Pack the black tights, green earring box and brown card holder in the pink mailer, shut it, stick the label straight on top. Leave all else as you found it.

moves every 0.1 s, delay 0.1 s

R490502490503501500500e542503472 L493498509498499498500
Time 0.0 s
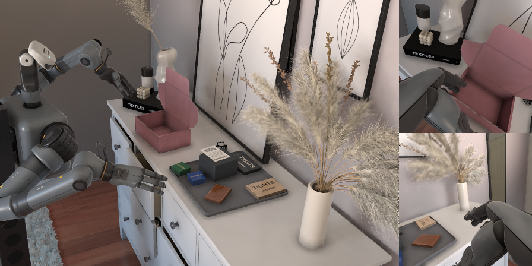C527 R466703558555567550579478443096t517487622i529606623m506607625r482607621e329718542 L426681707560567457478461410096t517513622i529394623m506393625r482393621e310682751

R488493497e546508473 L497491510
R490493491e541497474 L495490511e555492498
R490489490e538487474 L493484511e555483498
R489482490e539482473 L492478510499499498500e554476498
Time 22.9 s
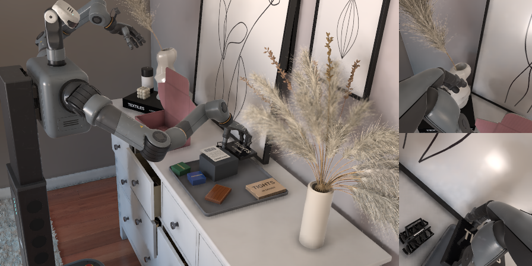C527 R546718669502600499586498550085t517497624i528597625m506598625r483599621e462678581 L434639752558578478470496405096t517513622i529394623m506393625r482393621e317643765

R489480510
hold
hold
R490495506
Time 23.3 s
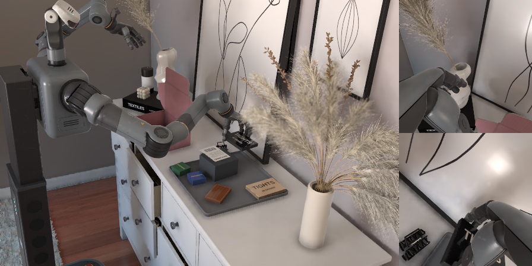C527 R546712670502600500585499552085t517497624i528597625m506598625r483599621e463676581 L434639753558578478470496405096t517513622i529394623m506393625r482393621e317643765

hold
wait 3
R477493497503492500500
R464490489505486501500
R454487482507482502500
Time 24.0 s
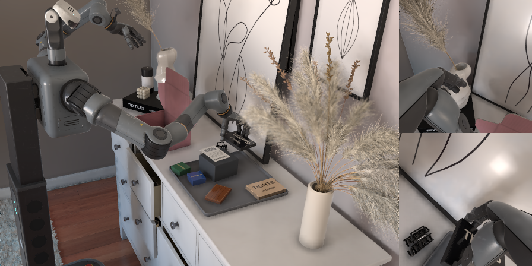C527 R540711668501600502580498559085t517497624i528597625m506598625r483599621e461676574 L434639753558578478470495405096t517513622i529394623m506393625r482393621e317643765

R447484479509479502500
R444484478509477503500
R444485479509477503500
R447486480509478503500
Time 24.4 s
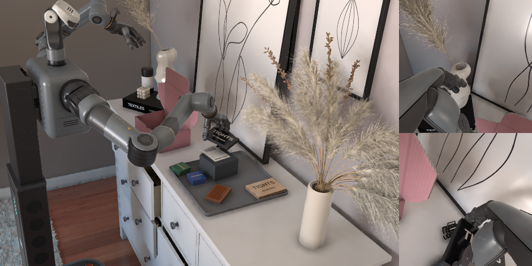C527 R517704662496599514557491582085t517497624i528597625m506598625r483599621e450672555 L434639752558578478470495405096t517513622i529394623m506393625r482393621e317643765

R449488481508478502500
R450490484508477501500
R450491489507476501500
R450492495507476499500
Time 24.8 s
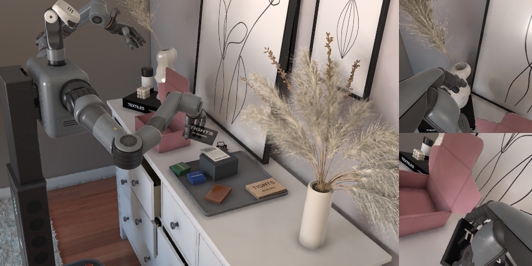C527 R495699658489597521525483595085t517497624i528597625m506598625r483599621e441669546 L434639752558578478470495405096t517513622i529394623m506393625r482393621e317643765

R451494501506476498500
R454497508505476497500
R458499514504477496500
R463502520502481495500
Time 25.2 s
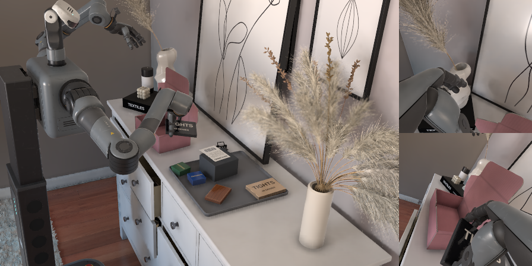C527 R475698664487597522489476597085t517497624i528597625m506598625r483599621e441674547 L434639752558578478470496405096t517513622i529394623m506393625r482393621e317643765

R469504526501484495500
R474505530499487495500e537513551
R477506533498489495500e536512555
R480507536497492495500e533513560
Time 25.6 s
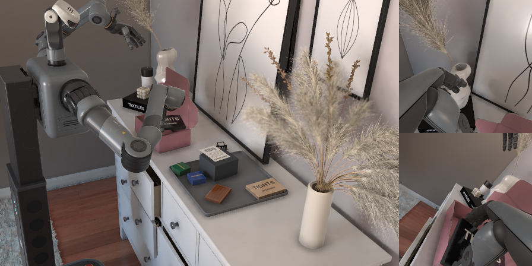C527 R464700678490598517467480592085t517497624i528597625m506598625r483599621e451677559 L434639752558578478470496405096t517513622i529394623m506393625r482393621e317643765

R482509538497493495500
R484510539496494495500
R485510541496495495500
R485510542496495495500
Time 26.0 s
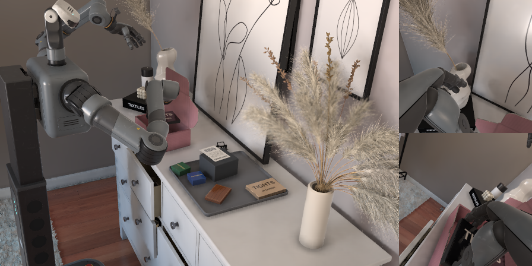C527 R458705696495599509457489590085t517497624i528597625m506598625r483599621e461681580 L434639752558578478470496405096t517513622i529394623m506393625r482393621e317643765

R485510541496495495500
R487509535496496496500
R489507527497497497500
R493504515499499498500
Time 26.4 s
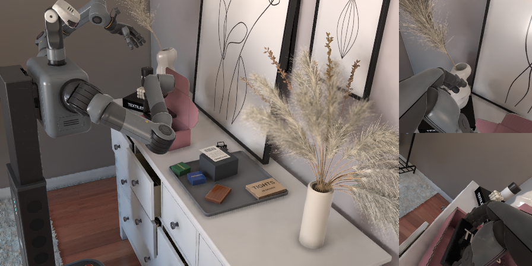C527 R454708712500600502450498587085t517497624i528597625m506598625r483599621e465681599 L434639753558578478470496405096t517513622i529394623m506393625r482393621e317643765

hold
hold
hold
R499510499
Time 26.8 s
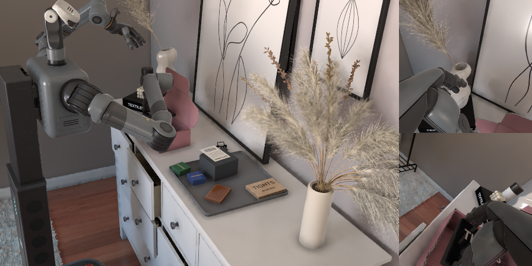C527 R453709713501600503451498587085t517497624i528597625m506598625r483599621e465681601 L434639752558578478470496405096t517513622i529394623m506393625r482393621e317643765

R499520500
R498529500
R498534499
R499537498
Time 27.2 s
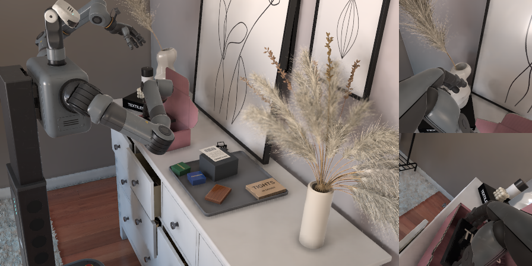C527 R453720713500600503451498587085t517497624i528597625m506598625r483599621e462685600 L434639753558578478470495405096t517513622i529394623m506393625r482393621e317643765

R499537498
R499531499
R498523499
R498516499
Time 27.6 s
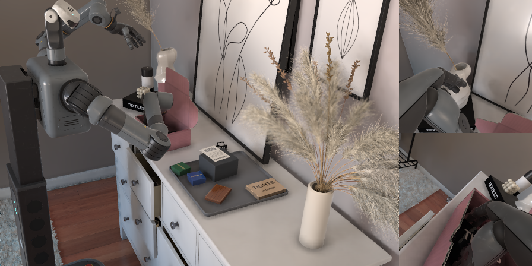C527 R453733713500600503451498587085t517497624i528597625m506598625r483599621e459690599 L434639753558578478470496405096t517513622i529394623m506393625r482393621e317643765

R499511498
R499506498
Rt500513501i500492501r500497500
hold
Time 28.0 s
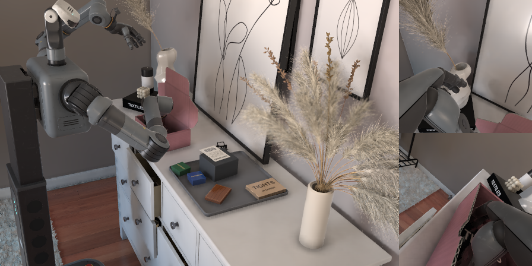C527 R453735713501600503451498587084t517497624i528597625m506598625r483599621e459691599 L434639752558578478470496405096t517513622i529394623m506393625r482393621e317643765

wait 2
Rt500513502r500496501
Rt500507501i500496501m500499500r500498500
R499500498t500501500i500500501m500500501r500501500
Rt500499500i500501500m500501500
Rt500499500i500501500m500502500r500502500
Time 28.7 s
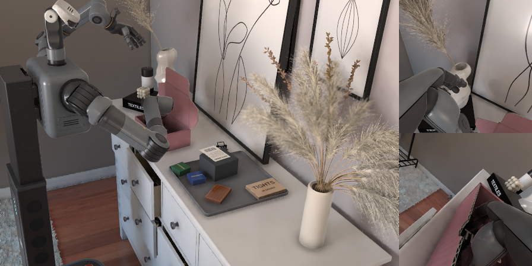C527 R453735713501600503451498587087t517496624i528599626m506599625r483600621e459691599 L434639753558578478470496405096t517513622i529394623m506393625r482393621e317643765

R498497499t500499501i500501500m500503500r500502500
R498490499t500498500i500502500m500503500r500503500
R499477499t501495499i501505499m500505500r500505500
R499462498
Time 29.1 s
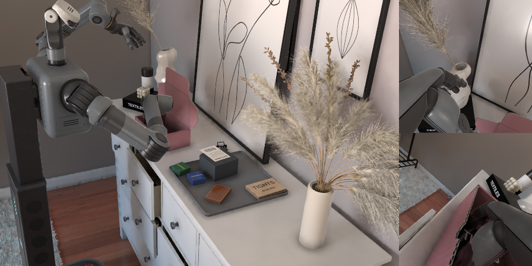C527 R453730713501600503451498587094t517492623i529601625m506603625r482603621e460689599 L434639753558578478470495405096t517513622i529394623m506393625r482393621e317643765

R503456494500503499500r500502500
R510461486502507500500
R519470474504513500500t500499500
R529481462505519500500
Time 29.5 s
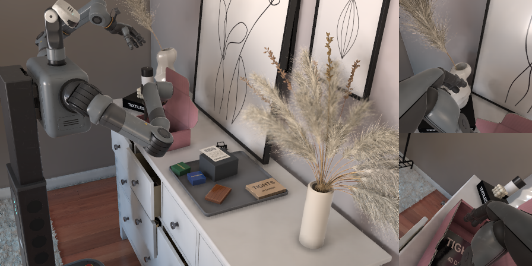C527 R456714709501600505457496590096t517489622i529603625m506605625r482605621e462684591 L434639753558578478470495405096t517513622i529394623m506393625r482393621e317643765

R535487455506523500500
R537489453506524500500
R537490453506524500500
R536491455506524500500
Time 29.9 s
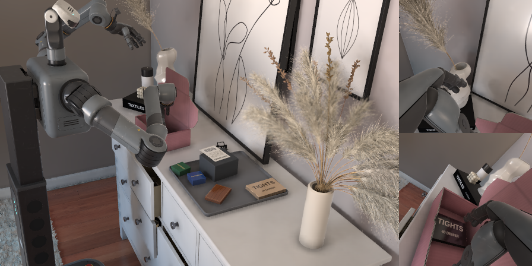C527 R471707690504599514489487599096t517488622i529603625m506605625r482605621e454680566 L434639752558578478470495405096t517513622i529394623m506393625r482393621e317643765

R536493455505525500500
R536495454505525501500
R536498454505526502500
R536501455505527502500e487512493
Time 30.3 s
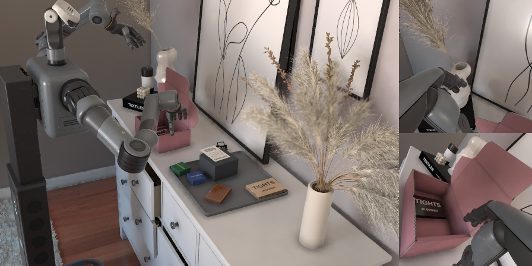C527 R486703672509598519525479595096t517488622i529603625m506605625r482605621e441674548 L434639753558578478470495405096t517513622i529394623m506393625r482393621e317643765

R535503456504527503500e490518499
R533505458504526504500
R532508459504527504500
R532511461504527505500
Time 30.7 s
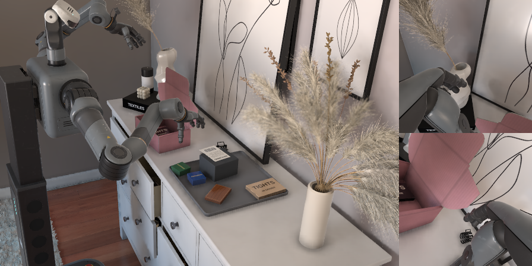C527 R501704654513597521559475576096t517488622i529603625m506605625r482605621e429679542 L434639752558578478470495405096t517513622i529394623m506393625r482393621e317643765

R531512462503527506500
R529513463502527506500
R527514463502527506500
R524515463501527506500
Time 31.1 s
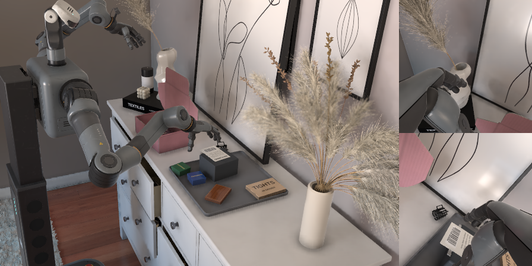C527 R514708638513597520586479546096t517488622i529603625m506605625r482605621e424685542 L434639752558578478470496405096t517513622i529394623m506393625r482393621e317643765

R521515462500527506500
R519515462499527506500e525509521
R515516461497526506500
R511517460496526506500
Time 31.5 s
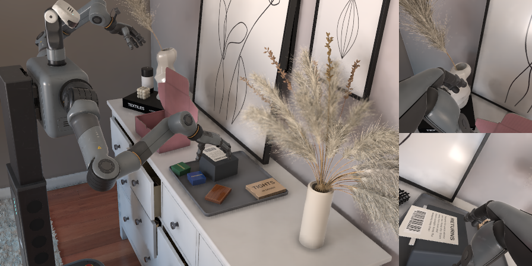C527 R523713621512598515599487508096t517488622i529603625m506605625r482605621e424688544 L434639753558578478470496405096t517513622i529394623m506393625r482393621e317643765

R508518460495527507500
R505519460494526507500
R503517463494524506500
R501515468495520506500
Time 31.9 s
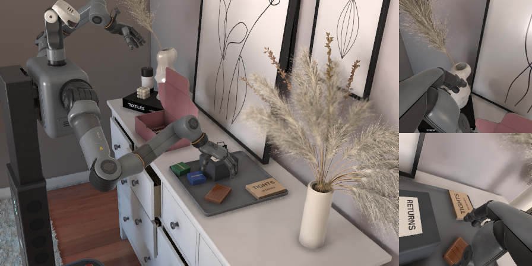C527 R527719604506600504595495471096t517488622i529603625m506605625r482605621e425689546 L434639753558578478470496405096t517513622i529394623m506393625r482393621e317643765

R500512478497514505500
R499507490
hold
R496502498500500500500
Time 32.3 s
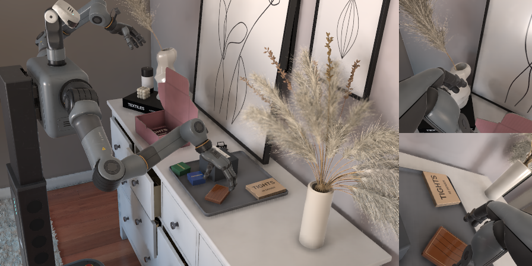C527 R527722597501600500589499455096t517488622i529603625m506605625r482605621e427690547 L434639752558578478470496405096t517513622i529394623m506393625r482393621e317643765

hold
R497506498t500506501i500496500m500496500r500495500
R498512498i500496500
R499518498i500497500m500496500r500495500e522504518
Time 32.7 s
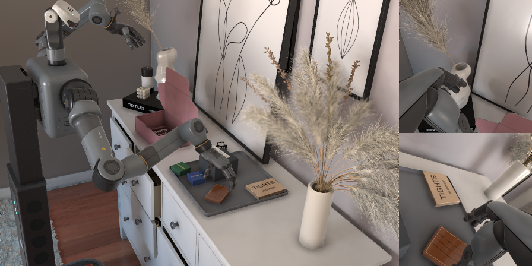C527 R527724597501600499589498455091t517492623i528597626m506602625r483602621e426690547 L434639753558578478470496405096t517513622i529394623m506393625r482393621e317643765

R498521498t500500501i500504499m500501500r500497500e521505518
R498521497t500506502i500502499m500499500e519507519
R497520497t499499500i501505498m500498500
R498516498t500502501i500502500m500499500
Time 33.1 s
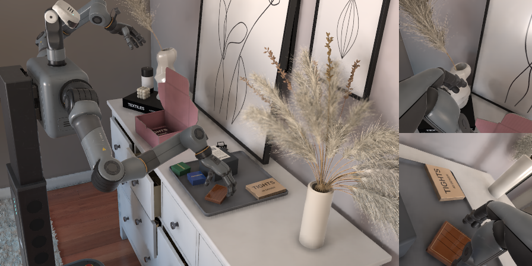C527 R527731597501600499589499455087t517496625i528597626m506602625r483599621e426691547 L434639753558578478470496405096t517513622i529394623m506393625r482393621e317643765

R498513498t500513502i500494501m500495500
R498508498t500501500i500499500m500499500
R497505497t500508501i500495501m500497500
Rt500515501i500493501m500496500
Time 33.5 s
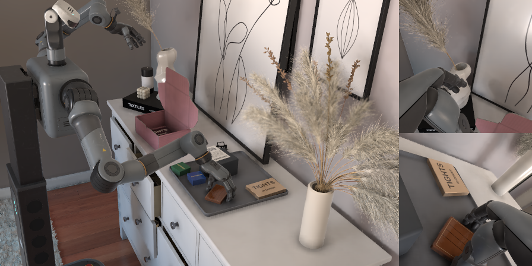C527 R528735597501600500589499455081t517500625i528596626m506598625r483599621e425692548 L434639753558578478470496405096t517513622i529394623m506393625r482393621e317643765

hold
Rm500496500
Rt501508499r501494500
Ri500499499
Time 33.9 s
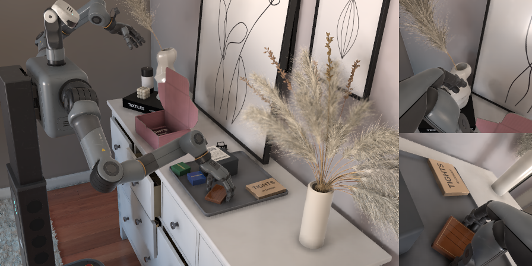C527 R527735597501600500590499455068t516507626i527589627m506594625r483599621e425692548 L433639753558578478470496405096t517513622i529394623m506393625r482393621e317643765

Rm500499500
Rt501508500i500498499m500498500r500497500
R499504497500500499500t501510500i500497500m500497500r500496500
Ri500496500m500496500
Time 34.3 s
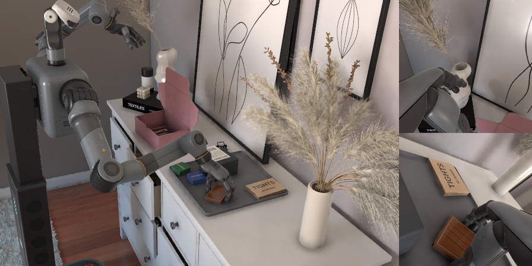C527 R527735597501600500590499455067t517507625i527588626m506592625r483592621e425692548 L433639753558578478470496405096t517513622i529394623m506393625r482393621e317643765

Rt501511499r500497500
Ri500496500m500498500r500498500
R498501496t501511499i500495500m500498500r500498500 L491481498
R498493496t501512499i500493499m500496499r500496500
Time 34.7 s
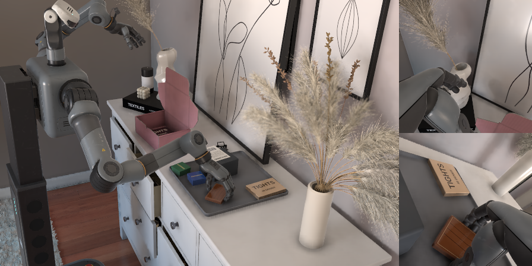C527 R527735597501600500590499456064t516509624i527588626m506590625r484589621e425692547 L433639753558578478470496405096t517513622i529394623m506393625r482393621e317643765

R493486499501496496500t501512499i499491499m500495499r500497500
R483484503502490491500t501513499
R474485506503485486500t501515499i499491500m500495500
R469486507504482483500
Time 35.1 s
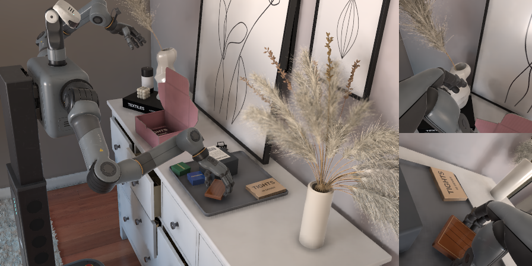C527 R524728599511599501593490465063t517509624i527587625m506588624r484588621e416690542 L434639753558578478470496405096t517513622i529394623m506393625r482393621e317643765

R468488508504480483500
R469490510504480483500e481500495
R471490512505480483500e485502499
R472490516504480485500
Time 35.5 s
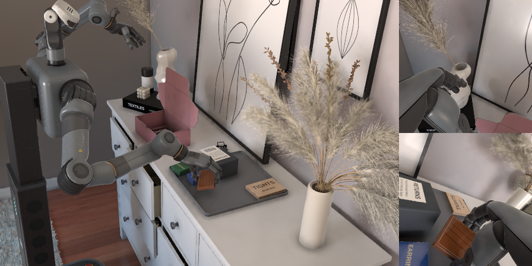C527 R512721604534593511594466492063t517509624i527587625m506588624r484588621e395687536 L434639752558578478470496405096t517513622i529394623m506393625r482393621e317643765

R473490521503481486500
R475491526503482488500
R478492531503482490500
R481491535502483491500
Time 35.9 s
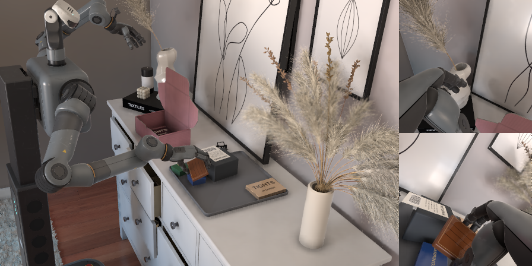C527 R503715615547585525584448517062t517509624i527587625m506588624r484588621e384688538 L434639752558578478470496405096t517513622i529394623m506393625r482393621e317643765

R483491540500484493500e548510505
R484491546499484495500e562507505
R485492549498485496500e572506508
R485493550498487498500e579505513
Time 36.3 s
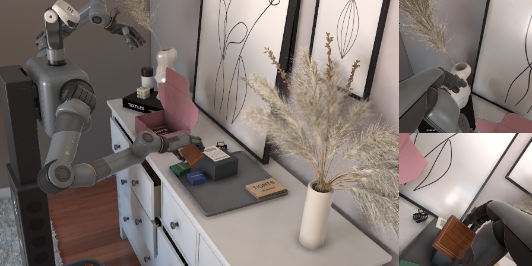C527 R498710635549580535572441536062t517509624i527587625m506588624r484588621e394690538 L434639752558578478470496405096t517513622i529394623m506393625r482393621e317643765

R485494550497488499500e583503518
R483495549496489501500
R482497546495491502500
R481498544494492503500
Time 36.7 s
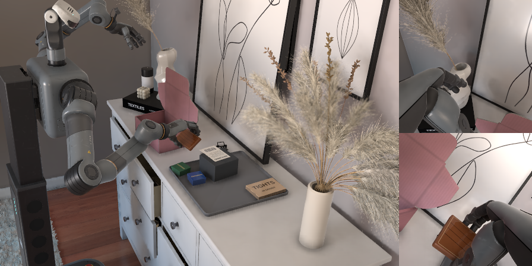C527 R493707658543582538564443551062t517509624i527587625m506588624r484588621e417690542 L434639752558578478470496405096t517513622i529394623m506393625r482393621e317643765

R479498544493493505500
R477499543493494506500e565506554
R476500541493495506500
R476501540492496507500
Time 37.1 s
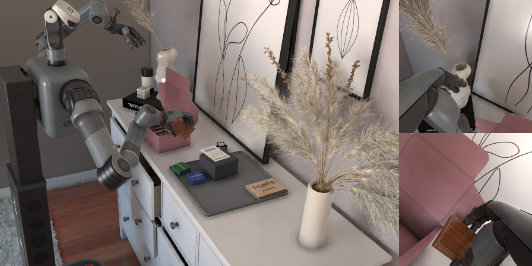C527 R485706677534588532563453562062t517509624i527587625m506588624r484588621e438692556 L434639753558578478470496405096t517513622i529394623m506393625r482393621e317643765

R474502539491497508500
R473503539491498508500
R473504538491499509500
R472503538490499509500
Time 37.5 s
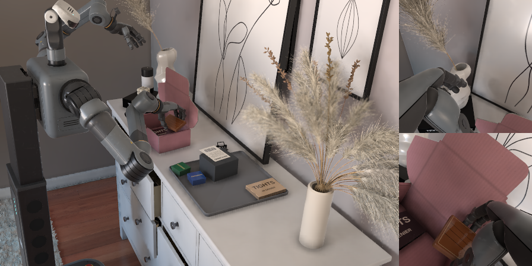C527 R475707695521595522566470569062t517509624i527587625m506588624r484588621e450697580 L434639752558578478470496405096t517513622i529394623m506393625r482393621e317643765

R472503538490499509500e518495571
R473504538490499509500
R476504534491500508500
R479503528493500506500
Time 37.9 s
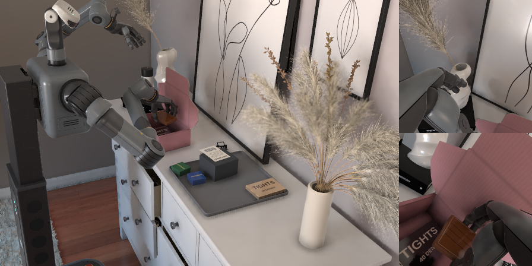C527 R464709711507600507568490572062t517509624i527587625m506588624r484588621e455696605 L434639753558578478470496405096t517513622i529394623m506393625r482393621e317643765

R484502519495499504500
R492501508
hold
hold
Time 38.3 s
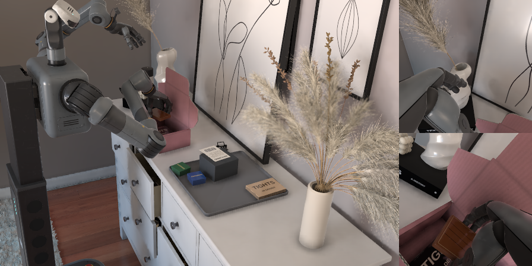C527 R460709719501600501568498573062t517509624i527587625m506588624r484588621e455695613 L434639753558578478470496405096t517513622i529394623m506393625r482393621e317643765

hold
R498501499500500500500
R498503499
R498512499
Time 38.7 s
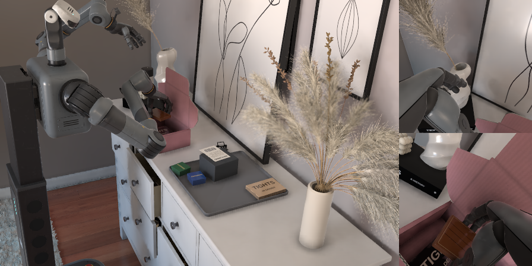C527 R460709718501600502569498573062t517509624i527587625m506588624r484588621e455696613 L434639753558578478470496405096t517513622i529394623m506393625r482393621e317643765

R499522499
R499532499
R498538499
R498536499
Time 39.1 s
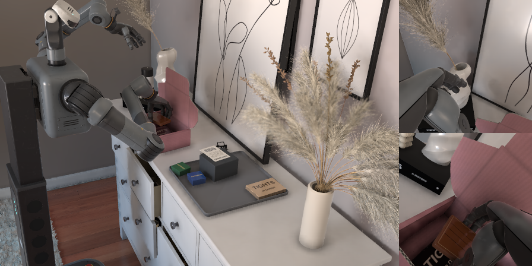C527 R460719718501600502569498573062t517509624i527587625m506588624r484588621e452699609 L434639752558578478470496405096t517513622i529394623m506393625r482393621e317643765

R498529499e500500503
R498520499
R498513499
R498507499
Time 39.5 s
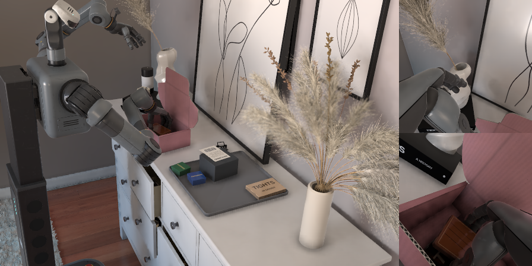C527 R460730718501600502568498573062t517509624i527587625m506588624r484588621e450701607 L434639753558578478470496405096t517513622i529394623m506393625r482393621e317643765

R498503499
hold
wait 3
R497501499
hold
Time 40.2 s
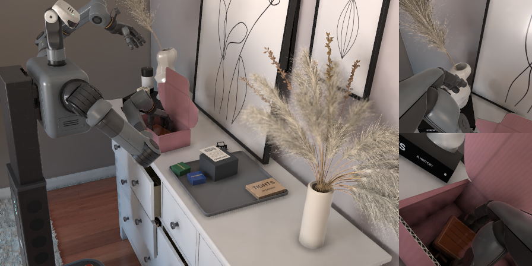C527 R460731718501600502569498573062t517509624i527587625m506588624r484588621e450701607 L434639753558578478470496405096t517513622i529394623m506393625r482393621e317643765

hold
R498502499
hold
Rt501511499i500493500m500496499
R498500499t500504500i500498500m500499500r500499500
Rt500499500i500501500m500501500r500501500
R498500499t500499500i500502500m500502500r500502500
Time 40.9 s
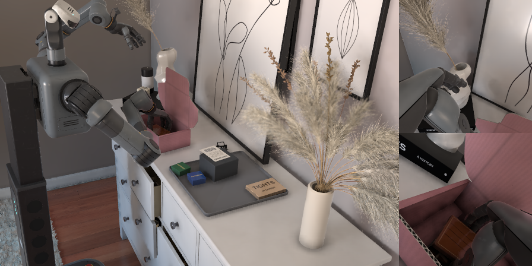C527 R460731718501600502568498573065t516507624i527588625m506589624r484589621e450701607 L434639753558578478470496405096t517513622i529394623m506393625r482393621e317643765

R498499499t500499500i500502500m500502500r500503500
R498494499t500498500i500502500m500503500r500503500
R498486499t500494500i500505500m500505500r500504500
R498473499i500504500m500504500
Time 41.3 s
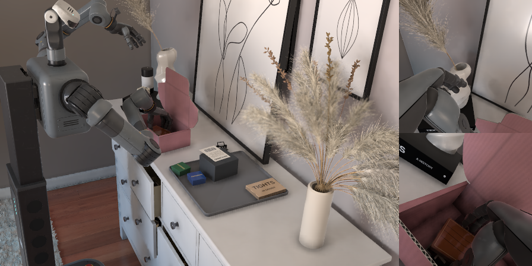C527 R460727718501600502569498573071t516505624i528591625m506592624r483592621e451701608 L434639753558578478470496405096t517513622i529394623m506393625r482393621e317643765

R498462497499499500500t500495500m500502500
R499461488496494503500
R502467477493488506500
R505473467491483507500e518478491
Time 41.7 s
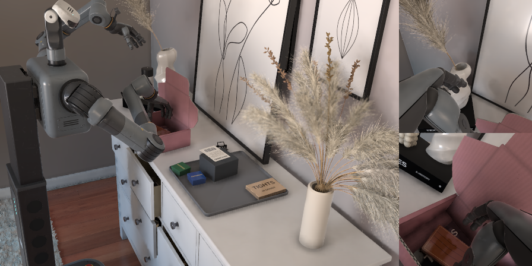C527 R460711714496600497562505578078t516500624i528594625m506594624r483594621e455696608 L434639753558578478470495405096t517513622i529394623m506393625r482393621e317643765

R507478460491480508500
R510482457494478509500
R511486455497477508500
R513490454499476506500
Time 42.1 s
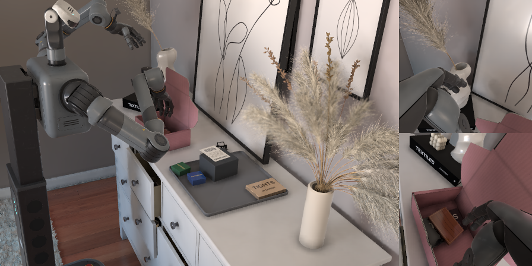C527 R464703695488598486533517593078t516500624i528594625m506594624r483594621e459690594 L434639753558578478470495405096t517513622i529394623m506393625r482393621e317643765

R515495453502476504500
R518501452505477502500
R520506450507477500500
R521511451509478498500
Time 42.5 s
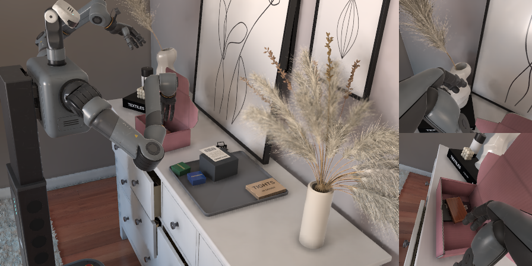C527 R471702675491599488497512599078t516500624i528594625m506594624r483594621e453688573 L434639753558578478470495405096t517513622i529394623m506393625r482393621e317643765

R520514453510479496500e486504478
R519516455511480493500e485507484
R518518456512481491500
R517520458512482490500
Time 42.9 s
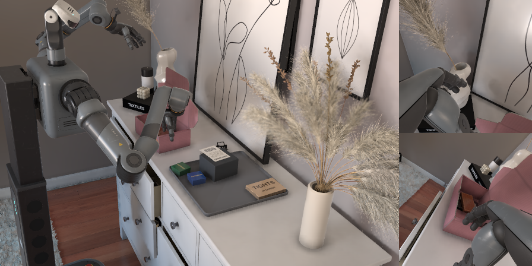C527 R479708657503600503468498595078t516500624i528594625m506594624r483594621e439690557 L434639753558578478470495405096t517513622i529394623m506393625r482393621e317643765

R516520458513482488500
R515520460513482487500
R513521463512484486500
R510518469510486487500
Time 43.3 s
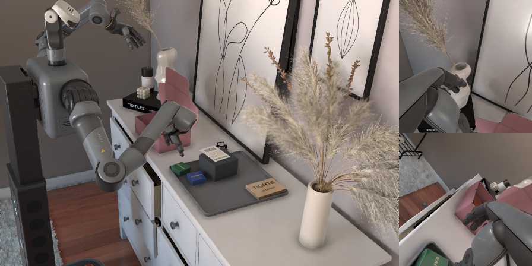C527 R486716640520595523444491582078t516500624i528594625m506594624r483594621e424693548 L434639752558578478470495405096t517513622i529394623m506393625r482393621e317643765

R507515476508489489500
R503509487504494493500
R500504495501498498500
hold
